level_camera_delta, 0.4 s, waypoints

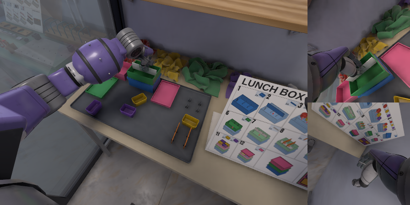R 327 285 -8, -9 55 -83, 68 64 36, 46, tips 15 16 124, 21 78 125, 4 78 125, -12 79 122. L -43 452 531, -15 98 13, -46 5 -88, 0, tips 15 -42 124, 23 -54 125, 6 -54 126, -11 -43 55. Base. Head 24 54. Camera 566, 0 81 59, 100 0 0

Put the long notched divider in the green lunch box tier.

R500500500500500500499t500500501i500500500m500500500r500500500 L499510499502500499500t501483493i499508497m500508496r500500500 B500500500 E500500
